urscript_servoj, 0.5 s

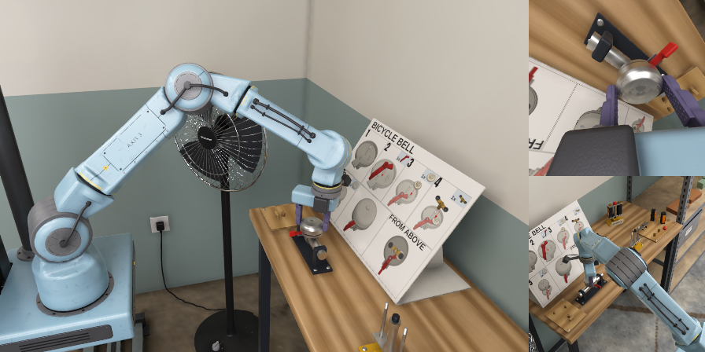R joints -14 45 -36 82 8 73 83, 642 -67 88, 0 0 -100, -76 65 0, 56. Torso joints 476. Camera 281 -826 642, 24 86 -45, 96 -27 1
servoj([-0.2509, 0.7859, -0.6324, 1.4358, 0.1432, 1.2739, 1.4453])
rq_move(57)
set_torso([0.476])

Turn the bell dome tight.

servoj([-0.3377, 0.8214, -0.8119, 1.4849, 0.2632, 1.3133, 1.8591])
rq_move(91)
